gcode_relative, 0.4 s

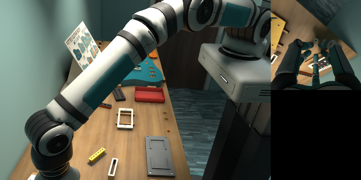R 634 398 60, -1 -1 -100, 93 -37 0, 31, tips 0 -24 146, 22 -7 147, 14 19 146, -14 19 147, -22 -7 147. Base. Camera 527 747 600, -12 -87 -49, -99 9 7

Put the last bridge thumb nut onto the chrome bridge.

G91 G1 X-0.8 Y2.1 Z-3.0 A0.0 B0.0 C0.0 S31.2
